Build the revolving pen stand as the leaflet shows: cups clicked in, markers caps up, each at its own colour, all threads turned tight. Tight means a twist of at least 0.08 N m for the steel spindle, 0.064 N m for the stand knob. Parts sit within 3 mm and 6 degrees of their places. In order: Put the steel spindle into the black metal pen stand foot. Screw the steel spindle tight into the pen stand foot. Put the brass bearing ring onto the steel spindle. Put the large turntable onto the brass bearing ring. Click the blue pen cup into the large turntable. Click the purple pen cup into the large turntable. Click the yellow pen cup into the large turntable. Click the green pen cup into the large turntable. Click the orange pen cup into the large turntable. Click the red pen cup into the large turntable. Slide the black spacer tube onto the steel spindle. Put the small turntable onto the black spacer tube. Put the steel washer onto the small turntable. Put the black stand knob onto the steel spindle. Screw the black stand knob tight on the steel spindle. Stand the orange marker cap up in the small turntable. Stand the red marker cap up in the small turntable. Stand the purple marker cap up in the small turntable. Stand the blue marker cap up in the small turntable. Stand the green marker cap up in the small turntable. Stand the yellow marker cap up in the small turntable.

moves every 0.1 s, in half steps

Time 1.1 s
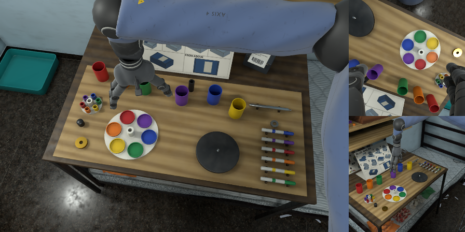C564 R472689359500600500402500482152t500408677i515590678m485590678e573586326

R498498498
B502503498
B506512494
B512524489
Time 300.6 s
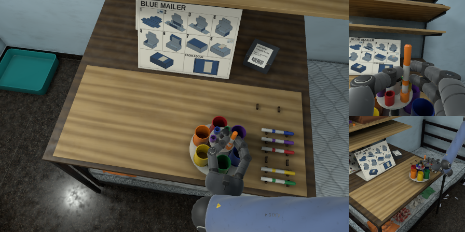C564 R544703324526501597597500474012t500482677i515516678m485516678e587599253

hold
Ri500502500
hold
hold
R493498486e508510497
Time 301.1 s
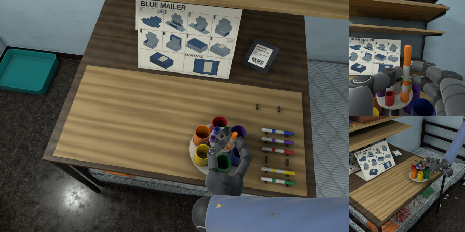C564 R544704324526501597597500474016t500480677i515518678m485518678e588600252

R487498465500500502500e536536477
R496496452493506521500m500501500e563534453
R519494453485518545500i500501500e575504430
R538494471482524557500t500499500e571474431
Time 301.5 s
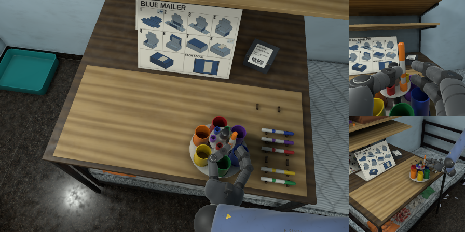C564 R546704316532512594593514467016t500480677i515519678m485519678e603606240

R552496498482526559500m500501500e542440449
R561498516480526554500e516398467
R564498523477524544500e503376466
R562496527475520538500e509390457
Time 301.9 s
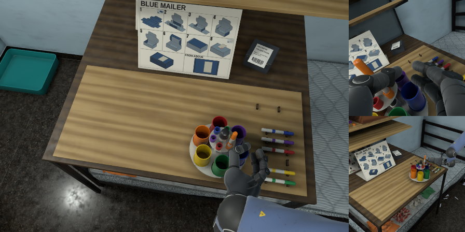C564 R561705318540539583573542445018t500479677i515519678m485519678e611592228

R566494531473520536500e528430440
R581506532467522539500e551482424
R591522535459524543500e562538423
R587544536455528543500e539552461
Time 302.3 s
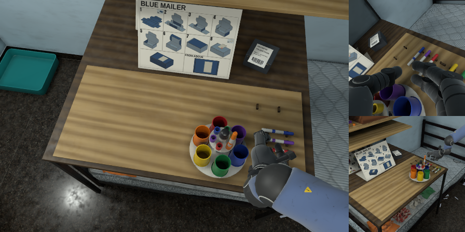C564 R578709326537568563548544424018t500479677i515519678m485520678e620587215

R579564532451530544500e505540508
R558572530451532544500
R546576523453536544500
R542574519457540541500
